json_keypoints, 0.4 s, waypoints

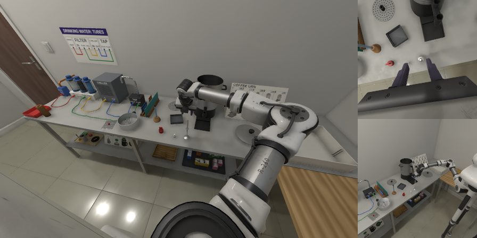R 793 177 252, 38 5 -92, 12 -99 0, 45. Base. Camera 248 29 715, 69 26 -68, 35 -94 0
{"arm": {"points": [747.3, 171.5, 363.2, 789.1, 209.3, 252.5, 796.9, 145.0, 252.4]}, "base": [0.0, 0.0, 0.000]}

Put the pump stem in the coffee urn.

{"arm": {"points": [753.9, 164.7, 285.2, 796.0, 202.8, 174.6, 803.8, 138.5, 174.4]}}
